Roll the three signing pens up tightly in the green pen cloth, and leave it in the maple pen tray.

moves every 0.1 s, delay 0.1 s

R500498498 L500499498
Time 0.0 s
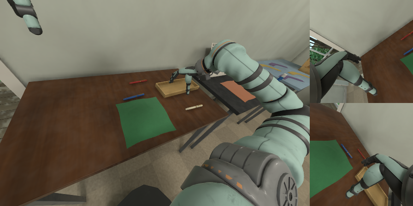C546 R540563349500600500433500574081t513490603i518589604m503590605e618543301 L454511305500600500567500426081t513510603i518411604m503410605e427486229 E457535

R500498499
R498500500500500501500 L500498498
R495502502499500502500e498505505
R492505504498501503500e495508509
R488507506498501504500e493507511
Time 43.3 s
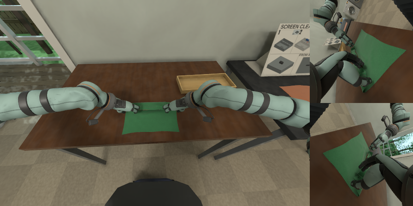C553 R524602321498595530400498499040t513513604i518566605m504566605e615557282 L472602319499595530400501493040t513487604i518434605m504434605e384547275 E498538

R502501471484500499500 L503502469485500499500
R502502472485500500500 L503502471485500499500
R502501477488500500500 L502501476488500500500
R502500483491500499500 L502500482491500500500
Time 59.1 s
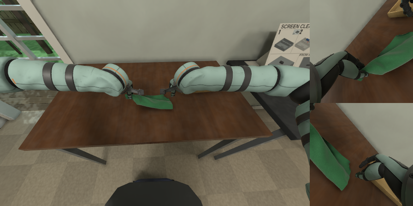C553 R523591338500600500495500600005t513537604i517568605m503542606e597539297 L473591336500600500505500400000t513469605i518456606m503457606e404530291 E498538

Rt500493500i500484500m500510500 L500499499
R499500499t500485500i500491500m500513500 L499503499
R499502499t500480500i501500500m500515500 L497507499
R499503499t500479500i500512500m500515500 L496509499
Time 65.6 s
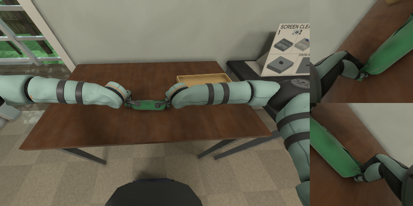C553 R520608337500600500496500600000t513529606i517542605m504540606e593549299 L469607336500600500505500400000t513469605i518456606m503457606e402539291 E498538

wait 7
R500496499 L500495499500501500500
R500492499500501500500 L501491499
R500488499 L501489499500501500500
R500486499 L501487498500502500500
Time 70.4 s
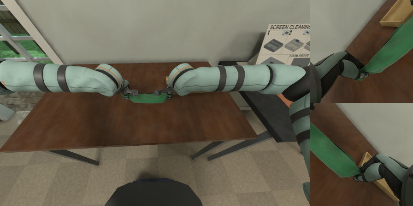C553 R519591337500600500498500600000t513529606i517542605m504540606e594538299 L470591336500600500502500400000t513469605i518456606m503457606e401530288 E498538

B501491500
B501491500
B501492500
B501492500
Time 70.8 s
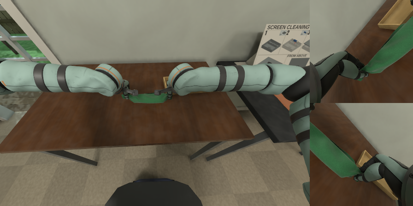C553 R519591337500600500498500600000t513529606i517542605m504540606e594538299 L470591336500600500502500400000t513469605i518456606m503457606e401530288 E498538

B501493500
B501494500
B500495500
B500496500
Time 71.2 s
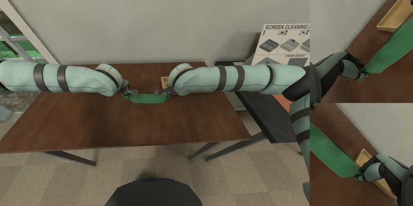C553 R519591337500600500498500600000t513529606i517542605m504540606e593538299 L469591336500600500502500400000t513469605i518456606m503457606e401530288 E498538

L500498498 B500497500
hold
hold
B500499500
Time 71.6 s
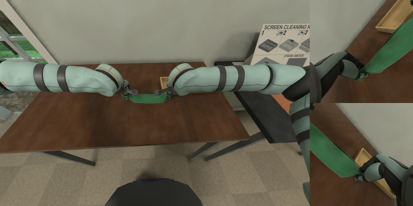C553 R519591337500600500498500600000t513529606i517542605m504540606e593538299 L469591336500600500502500400000t513469605i518456606m503457606e401530288 E498538

hold
hold
B500499500
hold
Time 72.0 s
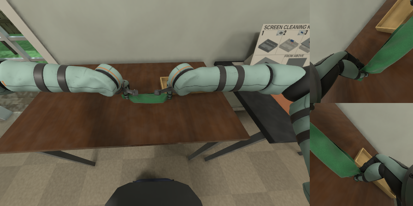C553 R519591337500600500498500600000t513529606i517542605m504540606e593538299 L470591336500600500502500400000t513469605i518456606m503457606e401530288 E498538

B501498500
hold
B500498500
B500497500
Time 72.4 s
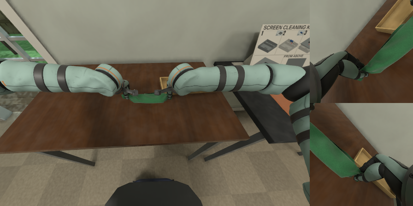C553 R519591337500600500498500600000t513529606i517542605m504540606e593538299 L470591336500600500502500400000t513469605i518456606m503457606e401530288 E498538

B500496500
B500496500
B501497500
B501497500
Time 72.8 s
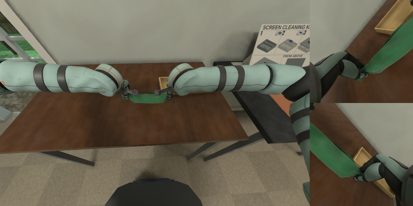C553 R519591337500600500498500600000t513529606i517542605m504540606e593538299 L470591336500600500502500400000t513469605i518456606m503457606e401530288 E498538

B500496500
B500495500
B501495500
B501495500
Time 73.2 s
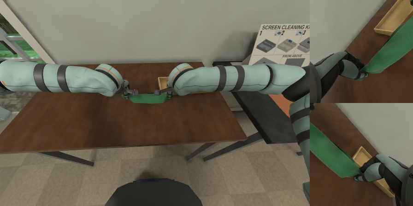C553 R519591337500600500498500600000t513529606i517542605m504540606e594538298 L470591336500600500502500400000t513469605i518456606m503457606e401530288 E498538

B500495500
B500495500
B501495501
B501495501
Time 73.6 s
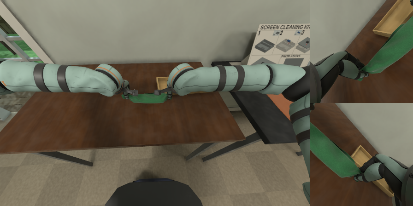C553 R519591337500600500498500600000t513529606i517542605m504540606e594538298 L469591336500600500502500400000t513469605i518456606m503457606e401530288 E498538

B500495500
B500495499
B501495500
B501495500
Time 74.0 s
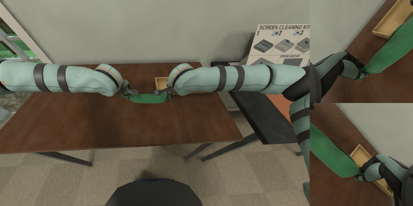C553 R519591337500600500498500600000t513529606i517542605m504540606e593538299 L470591336500600500502500400000t513469605i518456606m503457606e401530288 E498538

B500494500
B500494500
B501495500
B501495500
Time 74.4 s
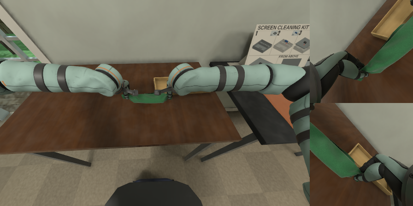C553 R519591337500600500498500600000t513529606i517542605m504540606e593538299 L470591336500600500502500400000t513469605i518456606m503457606e401530288 E498538

B500495500
B500496500
B501496500
B501495500
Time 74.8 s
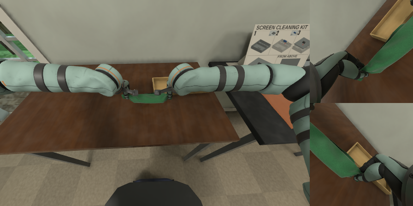C553 R519591337500600500498500600000t513529606i517542605m504540606e593538298 L469591336500600500502500400000t513469605i518456606m503457606e401530288 E498538

B500496500
B500496500
B500496500
B500497500
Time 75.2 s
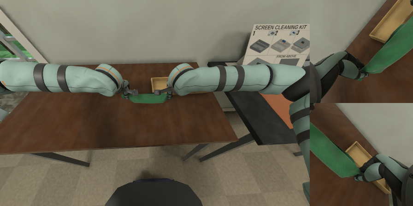C553 R519591337500600500498500600000t513529606i517542605m504540606e593538299 L469591336500600500502500400000t513469605i518456606m503457606e401530288 E498538

B500497500
B501497500
B501497500
hold
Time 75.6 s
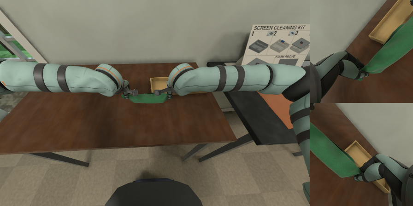C553 R519591337500600500498500600000t513529606i517542605m504540606e593538299 L470591336500600500502500400000t513469605i518456606m503457606e401530288 E498538

B500499500
B500499500
B500498501
hold
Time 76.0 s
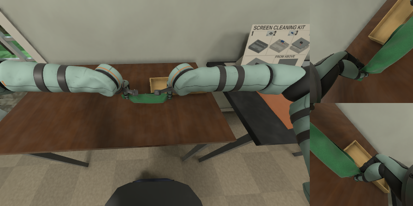C553 R519591337500600500498500600000t513529606i517542605m504540606e593538299 L470591336500600500502500400000t513469605i518456606m503457606e401530288 E498538

hold
B500498499
B501492500
B501488500
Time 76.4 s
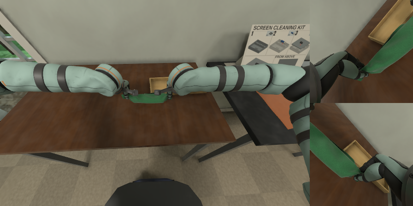C553 R519591337500600500498500600000t513529606i517542605m504540606e594538299 L470591336500600500502500400000t513469605i518456606m503457606e401530288 E498538

B501491500
hold
hold
B500499500
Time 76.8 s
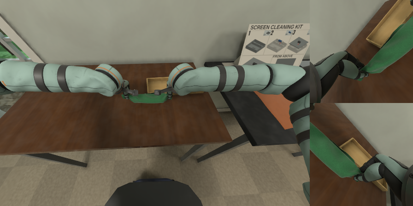C553 R519591337499600500498500600000t513529606i517542605m504540606e592538299 L469591336499600500502500400000t513469605i518456606m503457606e399530288 E498538

B500497500
B500495500
B501494500
B501494500
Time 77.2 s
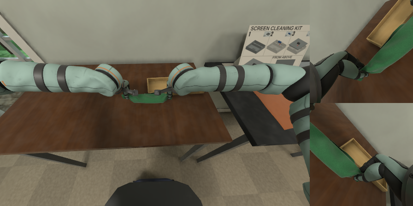C553 R520591337500600500498500600000t513529606i517542605m504540606e594538299 L470591336500600500502500400000t513469605i518456606m503457606e401530288 E498538

B501493500
B500493500
B500492500
B501491500
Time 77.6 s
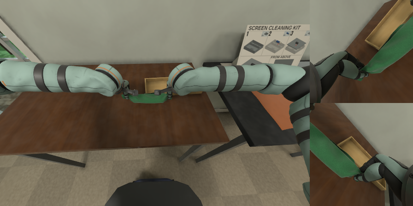C553 R519591337500600500498500600000t513529606i517542605m504540606e594538298 L470591336500600500502500400000t513469605i518456606m503457606e401530288 E498538

B501490500
B501490500
B501490501
B501490501
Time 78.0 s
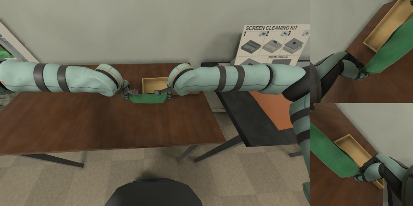C553 R519591337500600500498500600000t513529606i517542605m504540606e593538299 L469591336500600500502500400000t513469605i518456606m503457606e401530288 E498538

B501490500
B501490500
B501490500
B501490500
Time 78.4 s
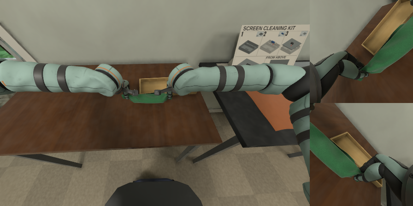C553 R519591337500600500498500600000t513529606i517542605m504540606e593538299 L470591336500600500502500400000t513469605i518456606m503457606e401530288 E498538

B501490500
B501490500
B501491500
B501492500
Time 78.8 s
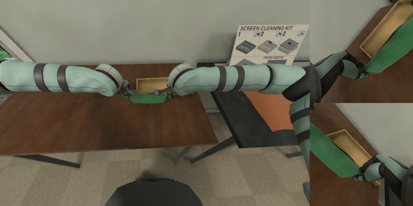C553 R519591337500600500498500600000t513529606i517542605m504540606e593538299 L470591336500600500502500400000t513469605i518456606m503457606e401530288 E498538

B501492500
B501492500
B501494500
B500495500
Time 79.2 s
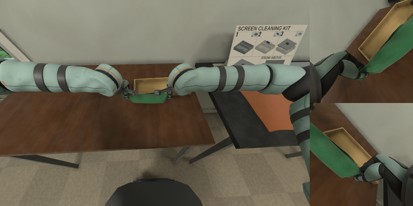C553 R519591337500600500498500600000t513529606i517542605m504540606e594538299 L470591336500600500502500400000t513469605i518456606m503457606e401530288 E498538

B500495500
B500496500
B500498500
B500499500
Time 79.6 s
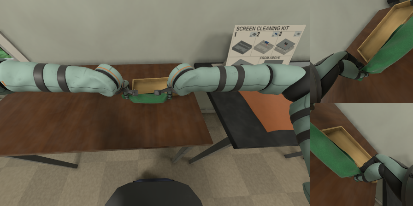C553 R519591337500600500498500600000t513529606i517542605m504540606e593538299 L470591336500600500502500400000t513469605i518456606m503457606e401530288 E498538

hold
B501499500
B501498500
B500498500
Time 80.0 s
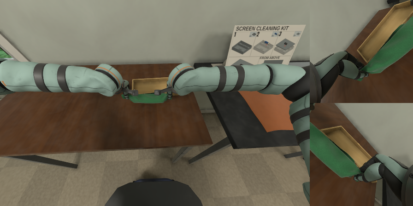C553 R519591337500600500498500600000t513529606i517542605m504540606e594538299 L470591336500600500502500400000t513469605i518456606m503457606e401530288 E498538

B500497500
B500496500
B500496500
B501496500
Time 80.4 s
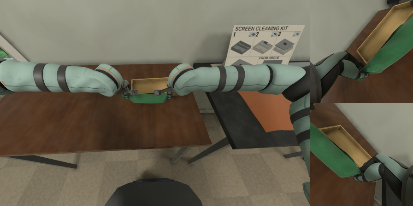C553 R519591337500600500498500600000t513529606i517542605m504540606e594538299 L470591336500600500502500400000t513469605i518456606m503457606e401530288 E498538

B501495500
B500495500
B500495500
B501496500
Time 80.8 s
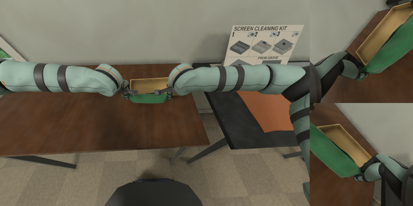C553 R519591337500600500498500600000t513529606i517542605m504540606e594538298 L470591336500600500502500400000t513469605i518456606m503457606e401530288 E498538

B501496500
B500497500
B500498500
hold
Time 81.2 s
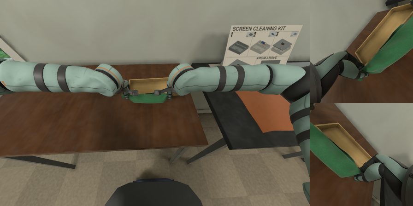C553 R519591337500600500498500600000t513529606i517542605m504540606e593538298 L469591336500600500502500400000t513469605i518456606m503457606e401530288 E498538

hold
hold
R507499505502499500500 L508499503502499500500
R516500512504498500500 L517500509504498500500
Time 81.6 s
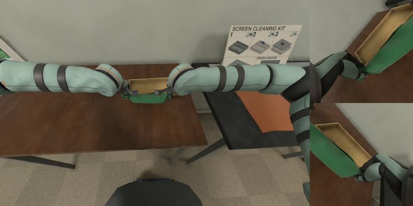C553 R519591337500600500498500600000t513529606i517542605m504540606e593538299 L470591336500600500502500400000t513469605i518456606m503457606e401530288 E498538

R524501519505497500500 L525501515505497500500
R528501524505496500500 L528502519505496501500
R523502527505496501500 L523503522505496500500
R516503528504497501500 L514503525504497500500
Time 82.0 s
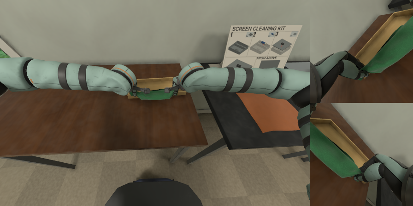C553 R529592346500600506493494600000t513529606i517542605m504540606e601541294 L479592343499600506507506400000t513469605i518456606m503457606e411532295 E498538

R507503527503499500500 L505504526
R501504526 L499504526
R498505524 L497505523
R497505522 L497506521
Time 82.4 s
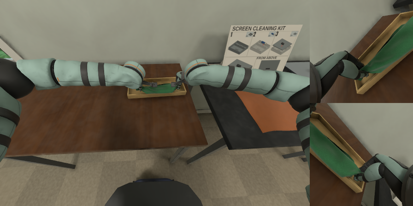C553 R533594357499599510491490599000t513529606i517542605m504540607e601545294 L483594353499600509510509401000t513469605i518456606m503457606e418536298 E498538

R498506519 L498507518
R498507516 L498508515
R498508513 L498509512
R498509511 L498509510
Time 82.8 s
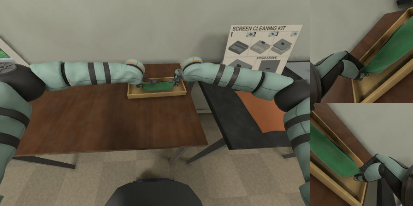C553 R532598368499599510491490599000t513529606i517542605m504540607e596548297 L482598363499600509510509401000t513469605i518456606m503457606e421540299 E498538

R499508509 L498507509501500500500
R499507508 L498506508
R499506508 L498506507
R499505507 L499506507
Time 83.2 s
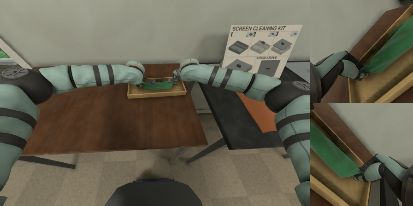C553 R531602372499599510491490599000t513529606i517542605m504540607e593551298 L481602368499600510510510401000t513469605i518456606m503457606e423543300 E498538

R498505507 L499505507e507504502
R499504506 L499504506
R500502503
hold
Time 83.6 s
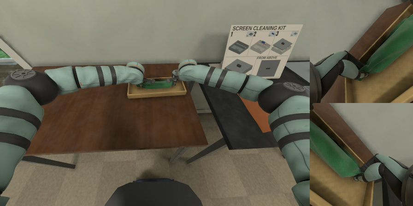C553 R531605376499599510491490599000t513529606i517542605m504540607e590553300 L481605371499600510510510401000t513469605i518456606m503457606e425545300 E498538

hold
hold
R500498501 L500499501
R499498503e494498503 L499499504
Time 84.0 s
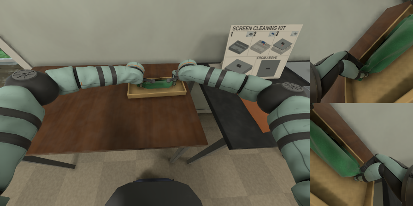C553 R531605377499599510491489599000t513529606i517542605m504540607e590553300 L481605372499599510510510401000t513469605i518456606m503457606e425545300 E498538

R499498504 L499499504
R499498504 L499499503
R499499504 L499498504
R499499503 L499498504
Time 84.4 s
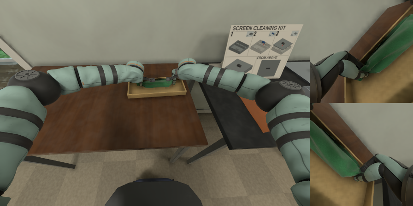C553 R531605379499599510491490599000t513529606i517542605m504540607e588552300 L481605374499599510510510401000t513469605i518456606m503457606e426545301 E498538

R500498501
R500498500
L500499499
hold
hold
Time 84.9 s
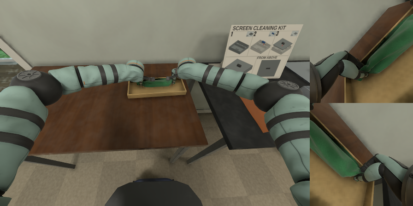C553 R531605380499599510491489599000t513529606i517542605m504540607e587552301 L481605375499599510510510401000t513469605i518456606m503457606e427546301 E498538

R500499497t501518494i500492497 L499498498
R500498497t501512496i501497499m500500498 L499498497t501491496i500503498m501501498
R500498497t500500498i501510501m499512500 L500498497t500502499i500493500m501492500
R500498496t500492498i500515500m500515499 L500498496t500510499i500484500m501485500
R500498496t500490498i500517500m500513499 L500498496t500512500i500486500m500486500
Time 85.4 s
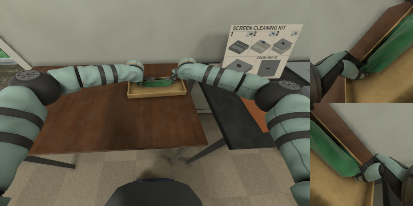C553 R531605379499599511491489599000t513529606i518542605m504542606e588552300 L481605374499599510510510401001t513469605i518455606m503456606e426545301 E498538

R500496497i500511498m500510499 L500496497t500510500
R500490497t500495500m500507500 L500490497m500493500
R500483497m500504500 L500483498t500501500
R500479498i500501500m500501500 L500479497m500499500
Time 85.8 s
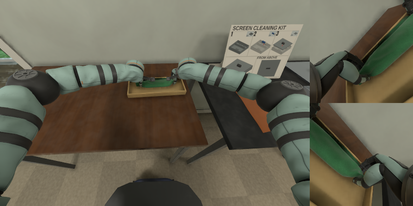C553 R531604378499599511491489599024t513521604i518558605m503558605e589551300 L481603373499599510510510401026t513480605i518441606m503441605e425544300 E498538

R500477497 L500478496i500501500m500501500
R501475494 L498476495m500502500
R503474491 L497475491
R507477482 L493477481e486484494
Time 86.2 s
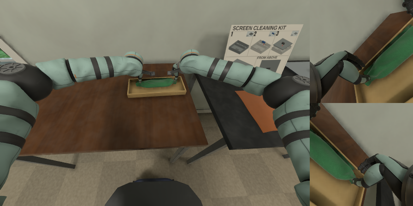C553 R531596377499599511491489599026t513520604i518559605m504559605e591547300 L481596372499599510510510401027t513480605i518441606m503440605e424539300 E498538

R512481472 L489481471e481483492
R515484465 L487484464
R516488462 L486488461
R517490462 L485490461
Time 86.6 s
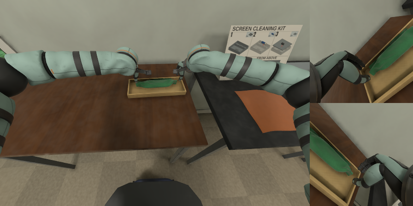C553 R536586366499599511491489599026t513520604i518559605m504559605e600541295 L477586361499599511509511401026t513480605i518442605m503441605e415532296 E498538

R517491463e524487480 L484490462
R515491465 L486490464
R513491469 L488492468
R511493475 L490494475
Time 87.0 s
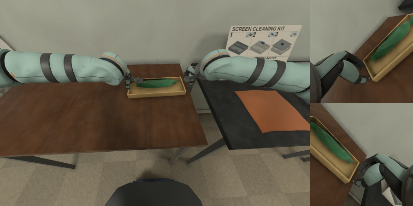C553 R543583351499599511491488599026t513520604i518559605m504559605e612536286 L470583345499599511509511401026t513480605i518442605m503441605e404527290 E498538

R508495482 L493495482
R504497491 L496497490
R501498497
R500499499
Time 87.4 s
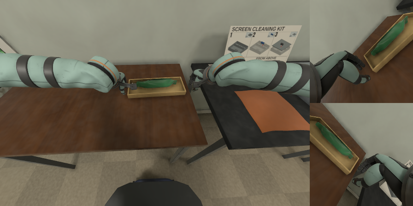C553 R547581343499599511491489599026t513520604i518559605m504559605e616534281 L467581337499599511510511401026t513480605i518442605m503441605e400525287 E498538

hold
R499499499500498500500t500497500i500503500m500503500
R494500502501492499500t500491500i500509500m500509500
R488502505501486498500t500486500i500514500m500514500
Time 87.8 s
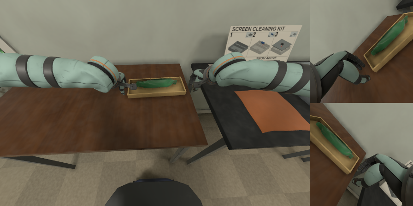C553 R547581343499599510490489599027t513519604i518559605m504559605e616534281 L467581337499599510510510401026t513480605i518442605m503441605e400525286 E498538

R485504506501483497500t500483500i500517500m500517500
R484504506501483497500t500481500i500518500m500518500
R485504506501483498500t500485500i500514500m500514500
R485504505501482498500
